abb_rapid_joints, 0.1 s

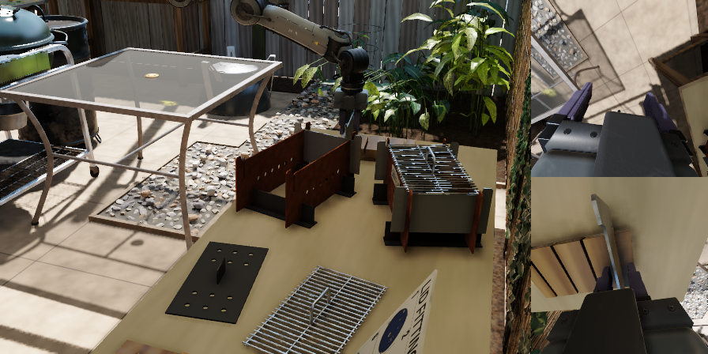R joints 15 -4 49 66 39 -68 50, 350 -489 69, 0 0 -100, -71 70 0, 30. L joints 7 -2 -18 99 0 -107 18, 450 111 276, 0 0 -100, 0 -100 0, 94. Torso joints 678. Base. Camera -711 -1831 661, 46 79 -40, 87 -50 0
T_ROB_R: MoveAbsJ [14.6,-4.3,48.5,66.1,39.5,-68.1,50.3], vmax, fine, tool0;
T_ROB_R: g_MoveTo 30.3;
T_ROB_L: MoveAbsJ [7.4,-2.4,-18.2,99.2,0.3,-107.0,18.1], vmax, fine, tool0;
T_ROB_L: g_MoveTo 94.0;
Set_torso [678.4];
Set_base [0.0,0.0,0.0];

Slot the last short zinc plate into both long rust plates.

T_ROB_R: g_MoveTo 0.3;
Set_base [-0.2,-0.1,0.0];
